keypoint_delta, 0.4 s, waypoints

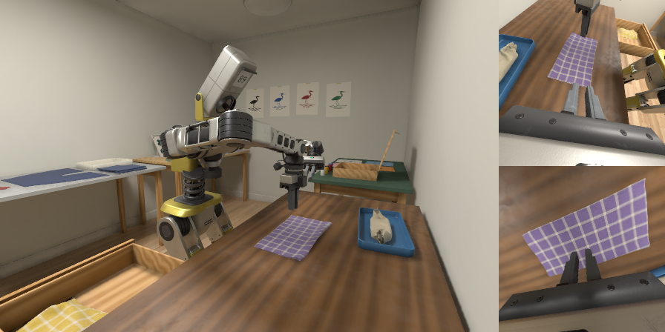R 157 291 859, 1 100 0, 65 0 76, 14. L 270 241 1120, -36 56 -75, -89 5 46, 14. Base. Camera 1203, 0 17 99, 100 0 0

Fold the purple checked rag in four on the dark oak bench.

R513500508503500498496500503 L513503510487482495487485494 B500500500
